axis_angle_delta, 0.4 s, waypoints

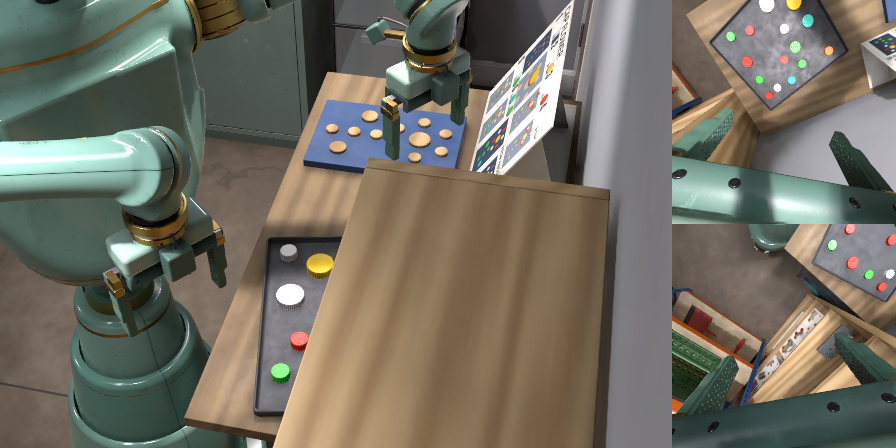R 482 -93 478, 0 0 -100, 0 100 0, 110. L 426 345 470, 0 0 -100, 0 100 0, 110. Base. Camera 1225 -389 1348, -58 42 -70, 61 79 -3

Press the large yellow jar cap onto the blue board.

right position: 0.0 0.0 0.0
left position: -1.8 -1.9 -14.3; rotation: -0.18 0.48 0.86 6.6
base: 0.0 0.0 0.0
